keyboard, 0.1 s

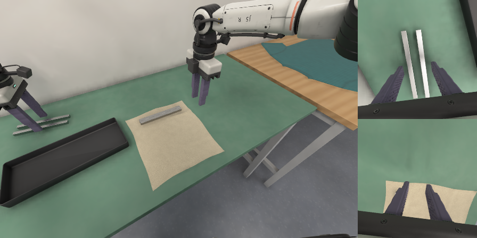R 75 370 446, 0 100 0, 45 0 -89, 40. L -527 423 375, 0 100 0, 34 0 -94, 67. Base. Camera 452, 0 74 67, 100 0 0

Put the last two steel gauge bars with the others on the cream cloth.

L> f3 z2
